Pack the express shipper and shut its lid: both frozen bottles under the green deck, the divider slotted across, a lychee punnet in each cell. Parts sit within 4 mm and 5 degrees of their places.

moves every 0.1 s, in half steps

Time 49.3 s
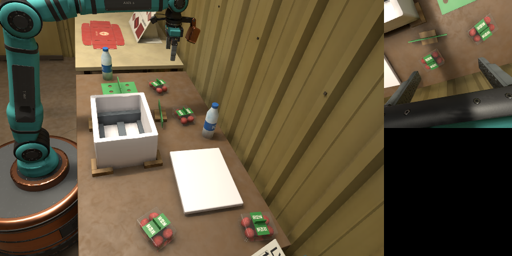C541 R495625524500600500477500597110

R498498499500500500480
R481502509499500502500
R456510525501502504500
R424518544501506513500
R397526559499512525500
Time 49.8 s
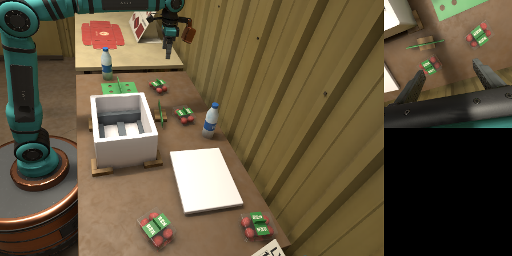C541 R488627529496600500479499598090

R382530567499516535500
R374532574499518541500
R370532574500520546500
R370530574499520548500
R370530574499522548500
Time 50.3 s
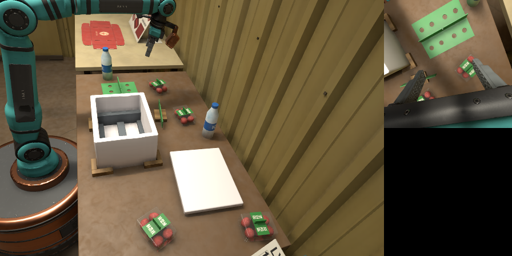C541 R464634543470595502492496600090

R370528574499522548500
R369528576499522548500
R370526574499520549500
R371526577499520549500
R372526575499520549500
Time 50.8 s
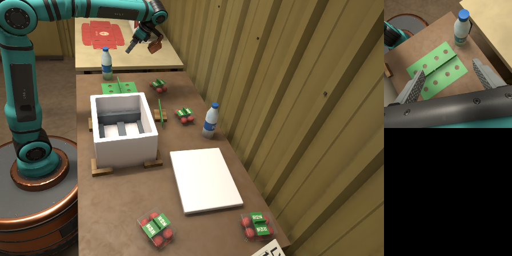C541 R439640558442581507507496600090

R374524575500520546500
R374524574501520544500
R387522566501516534500
R406520557500512523500
R433514540501506513500
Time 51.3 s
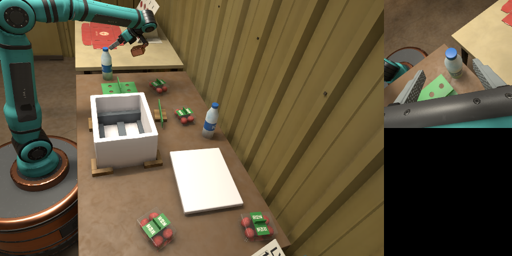C541 R418645572426566514518500598090

R461508522500504506500
hold
R493498502
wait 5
R499496496
hold
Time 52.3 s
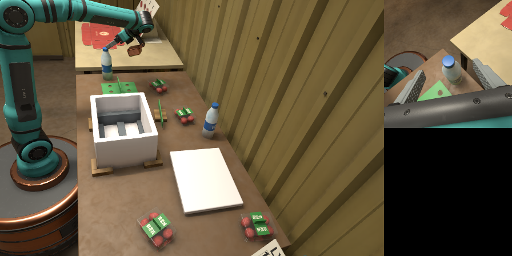C541 R415645574425564515519500598090

hold
hold
R497502497
R490526499
R483556502
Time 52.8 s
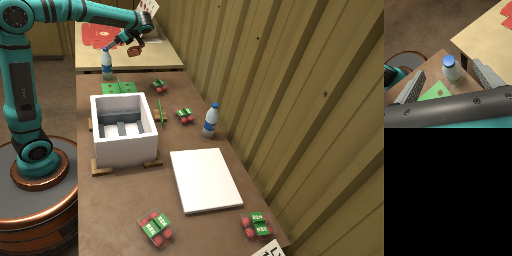C541 R414646574425564515519500598090

R474590503
R468612504
R464620505
R464616505
R468598504
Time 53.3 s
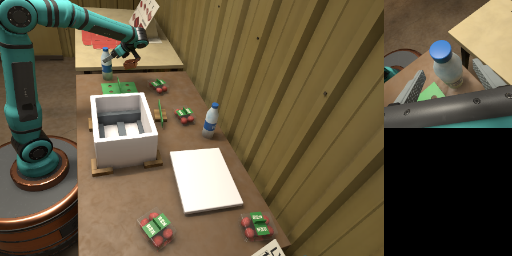C541 R408669575425564515519500598090

R475580501
R479562501
R484548500
R488530499
hold
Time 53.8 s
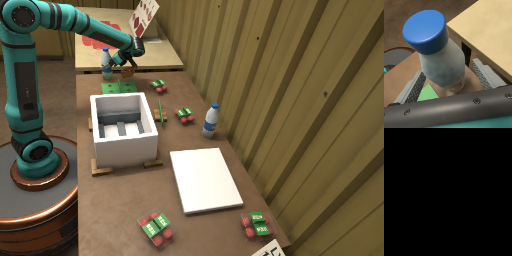C541 R405680576425564515519500598090

R496504499
hold
hold
hold
R501498498500500500460
R501498498500500500460
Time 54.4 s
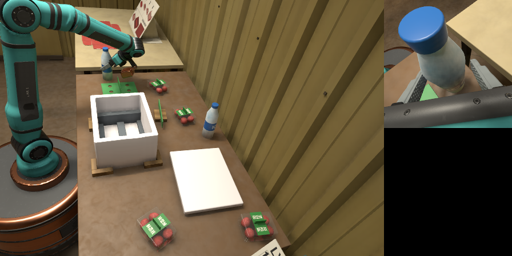C541 R404680576425564515519500598072

R499498498500500500460
R499498498500500500460
R499498498500500500490
R499498498500500500490
R499494498500500500490
R499478498
R500456494
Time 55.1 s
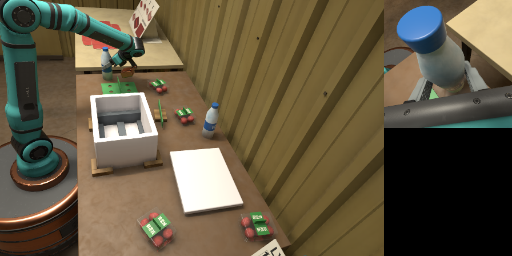C541 R404679576425564514519500598055

R502438484502498499500
R508428471505496497500
R510436463505492497500
R511448461505492497500
R508468471504492499500
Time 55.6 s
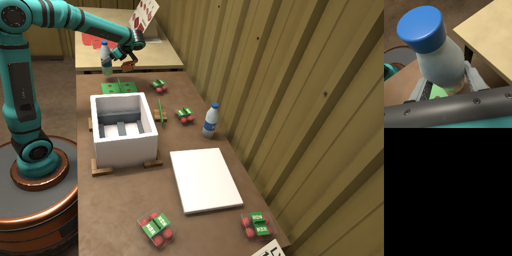C541 R406668571426566513516498599055

hold
hold
hold
hold
R508478471505490495500
R517464445513480491500
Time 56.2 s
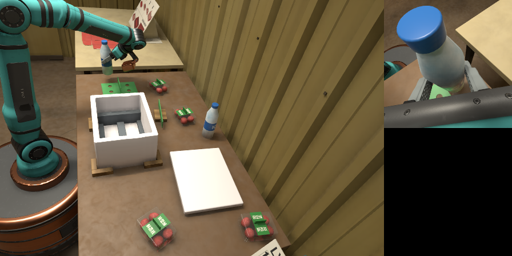C541 R407667569425565513514497599055

R526454420520470487500
R529454408523462485500
R532458405523458484500
R531460403525456484500
R531464401525456484500
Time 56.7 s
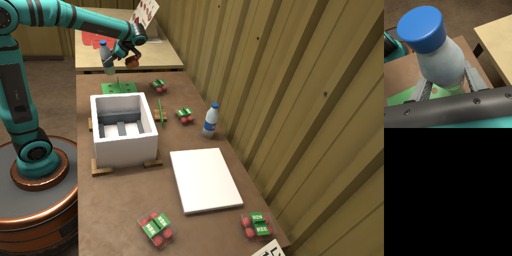C541 R412660554430571506492483598055

R531466401525456484500
R533468401526456482500
R533468401526456482500
R533470401526456482500
R536470400526454482500
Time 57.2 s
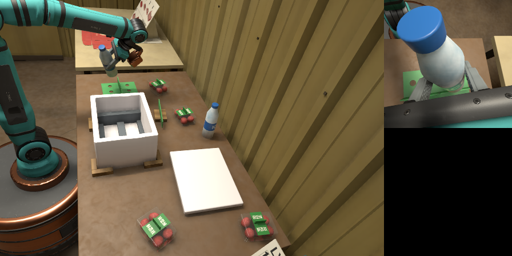C541 R418654536437578500462469587055

R536472400526454482500
R535474402524456482500
R535474402524456482500
R535474402524456482500
R535476402526456482500
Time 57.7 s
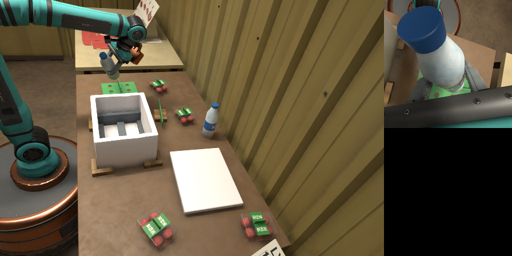C541 R426649515449586497433462563055

R535476402526456482500
R535476402526456482500
R535476402524454482500
R535476404524454482500
R535478404524456482500
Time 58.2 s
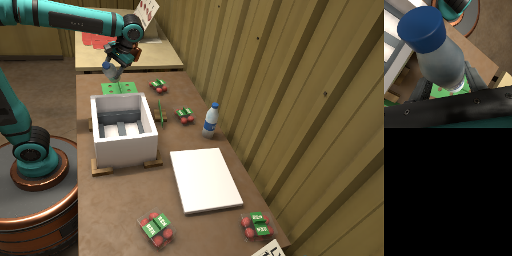C541 R432645496460592499414462534055

R535478404526456482500
R535478404526456482500
R535478404524456482500
R535480404524456482500
R535480402524456482500
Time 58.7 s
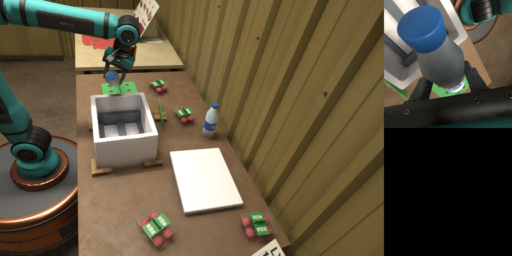C541 R439642480469595505405469504055

R536480398524456482500
R539482388523460484500
R541486381521464485500
R538498390513474489500
R531510411508482494500
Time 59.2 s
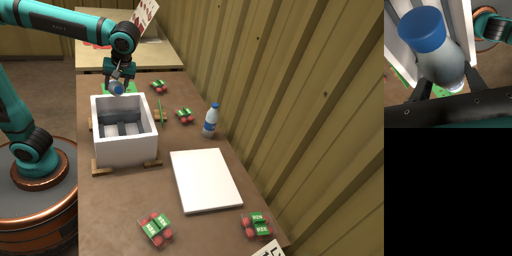C541 R447639457478597514405483472055

R518512443
R508506469
hold
hold
hold
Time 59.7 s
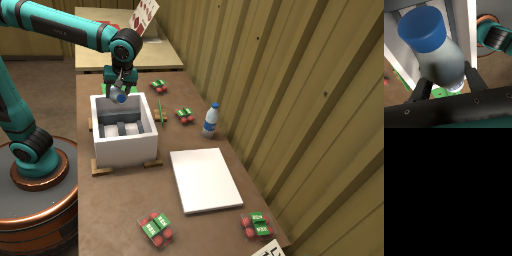C541 R449641450479597515406484468055

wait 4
R498496501
hold
hold
R496524501
R492554498
R486588496
R483606495
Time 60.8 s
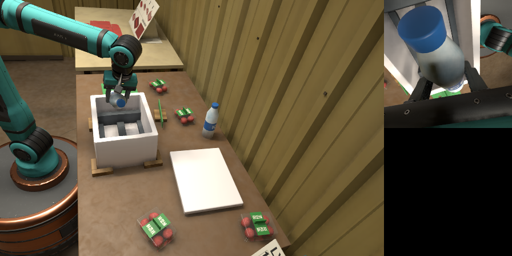C541 R449648450479597515407484468055

R481610495
R483606495
R483598495
R485592496
R485582496
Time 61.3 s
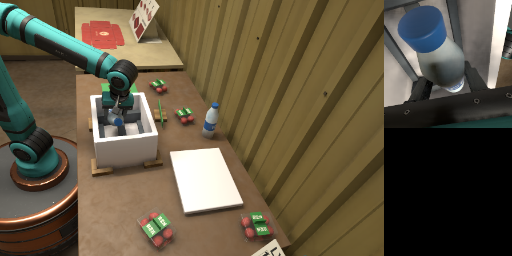C541 R445669449479597515407484468055

R486570496
R488560497
R490552497
R490548497
R490544497
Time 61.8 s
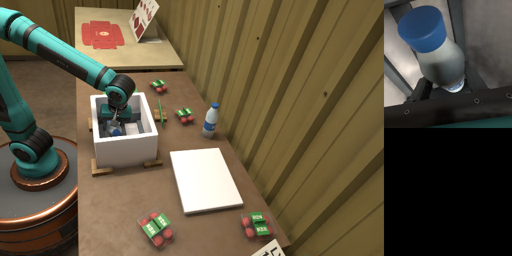C541 R444682448479597515406484468055

R490542499
R491538502
R494526500
R496512501
hold
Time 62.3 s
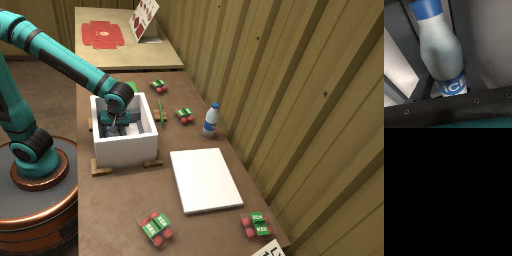C541 R442689448478596515407484468055

hold
hold
R498498501501500498515
R498498501501500498509
hold
R498498499
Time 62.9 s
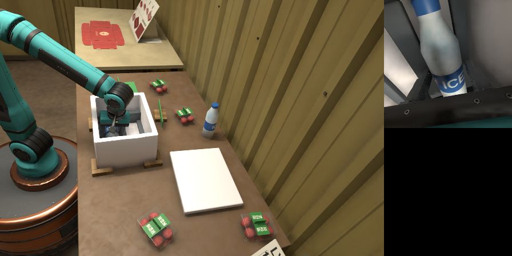C541 R442689448479597515406485468064

R502480501
R506448502
R513412506
R519382507498500499500
R534366511492500498500
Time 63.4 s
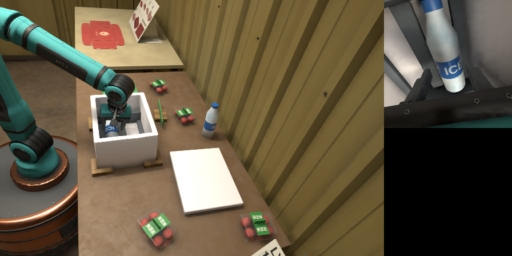C541 R444679449479597515406485468064

R553364519485498494500
R576376525476498489500
R597392533469498483500
R614412539464498482500
R627428543460496479500
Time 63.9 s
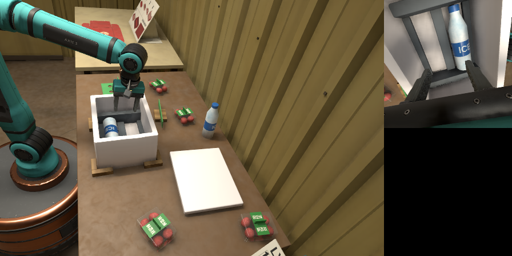C541 R459656453486599499406487469064

R634442547458496478500
R640454549459496476500
R643464552459496476500
R645470552457496476500
R645478552456496478500
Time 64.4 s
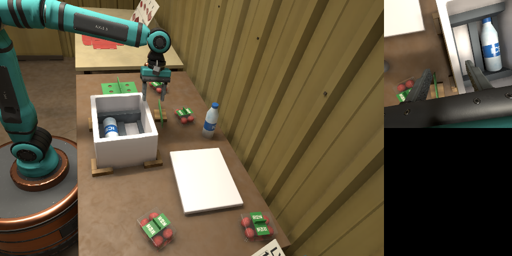C541 R486647462500596471405491470064

R645482552456496478500
R647486553459496476500
R647490555459494476500
R647494555457494476500
R645496554456494478500
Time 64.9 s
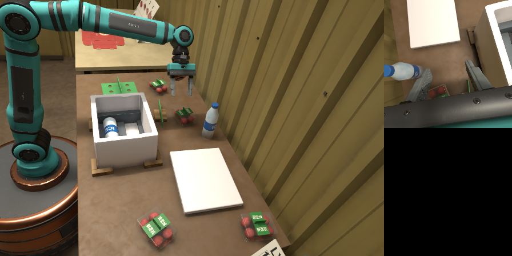C541 R512645471512585448405496470064

R645498554458496478500
R643500553464496480500
R629504550471498484500
R611504543480498488500
R580504532
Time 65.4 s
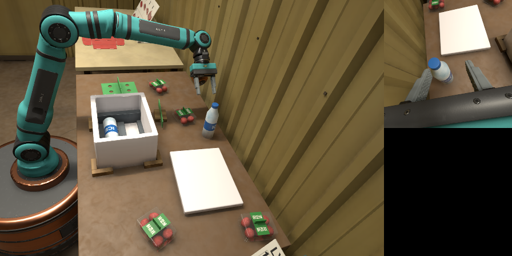C541 R541645482523567429405500468064

R547502519
hold
hold
hold
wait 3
R499496498
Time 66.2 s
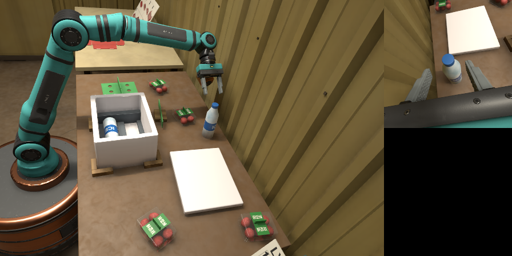C541 R547646484525565428405500468064

hold
hold
R501528490500500500526
R503560480
R508598469
R512618464
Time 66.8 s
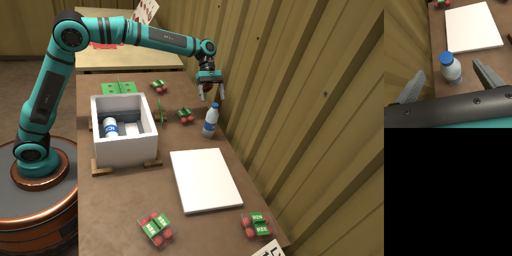C541 R548655481525564428405500468090

R512626462
R510622463
R508606469
R505588472
R503566480
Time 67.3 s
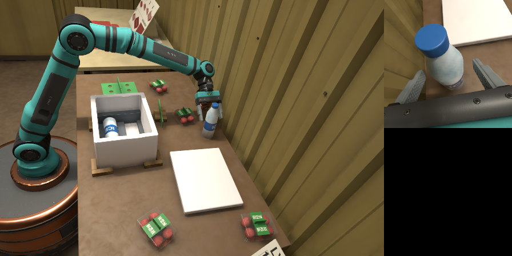C541 R551677475525564427405500468090

R502552484
R503532490
hold
hold
hold
hold
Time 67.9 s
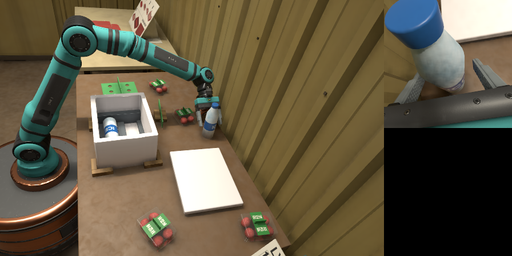C541 R551682473525565428405500468090

R498498499500500500460
R498498499500500500460
R498498499500500500460
R498496499500500500460
R498496499500500500490
R498496499500500500490
R496486499500500500490
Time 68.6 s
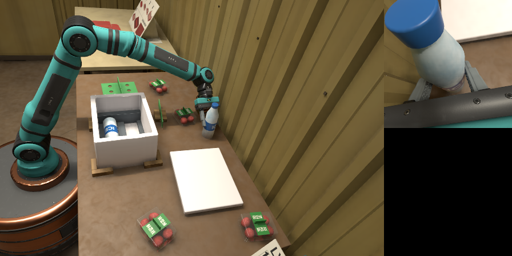C541 R551683473525565428405500468056

R494468498
R485448496
R469436492502500499500
R457438490506500500500
R453446489508500500500
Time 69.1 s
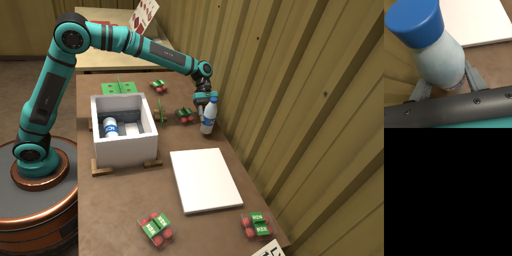C541 R547674472525566429405501468056

R461460491
R475476493504500501500
hold
hold
hold
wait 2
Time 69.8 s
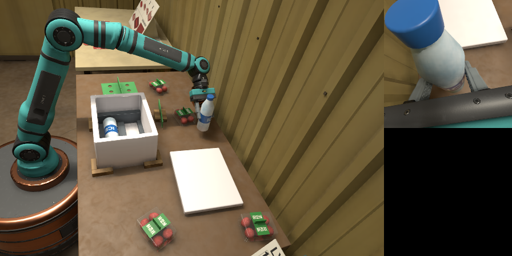C541 R543670471524568431405501468056

R471478494508498502500
R444460487520498503500
R410438480532496505500
R390428476540496507500
R378426475545494508500
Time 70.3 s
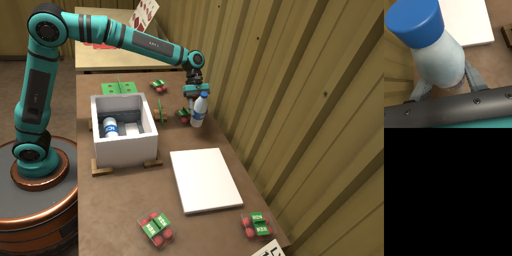C541 R532664469524577441406503466056

R372424474547496509500
R370424475547496509500
R368424474547496509500
R368426476549494509500
R368424474549494509500
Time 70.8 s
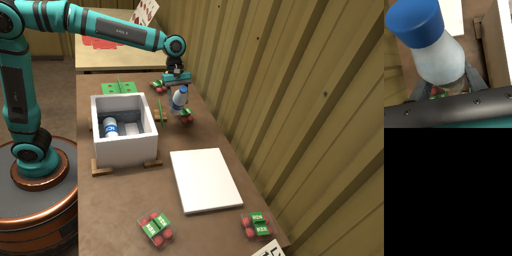C541 R507650464520593469407509465056

R366426474549496509500
R364428473547496509500
R362430475547496509500
R360434474547494511500
R358444474547494511500
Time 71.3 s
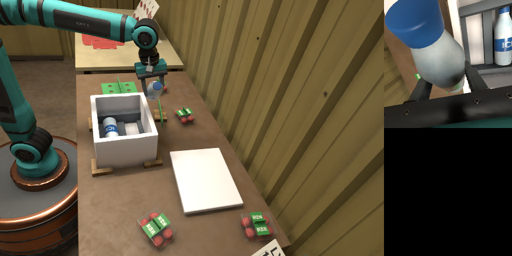C541 R481637459515599501407515466056

R358458472547494511500
R366494474543496510500
R384536477535498508500
R425582488524498504500
R468614497
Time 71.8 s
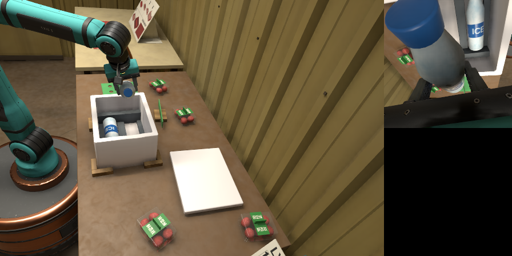C541 R458638455510595528407519468056

R499632504
R515632506
R517624507502500501500
R517612507
R517604507
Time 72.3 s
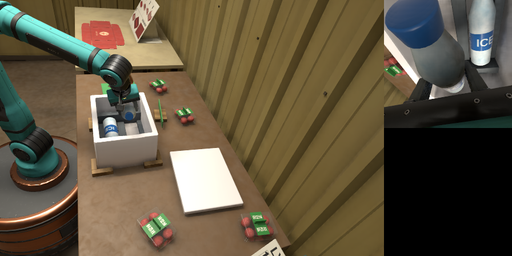C541 R459664456509595530407519468056

R515596506
R513584506
R511572505
R509560505
R509554505
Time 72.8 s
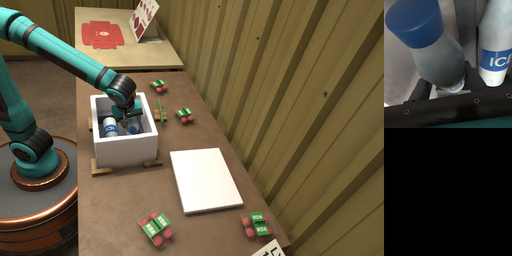C541 R462679457509595531407519468056

R507548504
R505540505
R503526505
R501514502
hold
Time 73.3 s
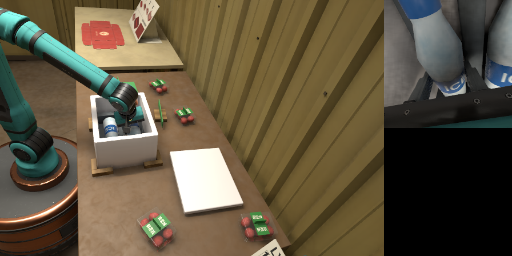C541 R464688458509595531407519468056

hold
hold
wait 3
R498496501
hold
hold
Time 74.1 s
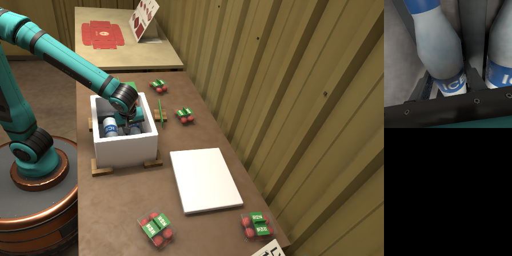C541 R464689458509595531407519468055

R498498501500500500514
R498498501500500500509
hold
hold
hold
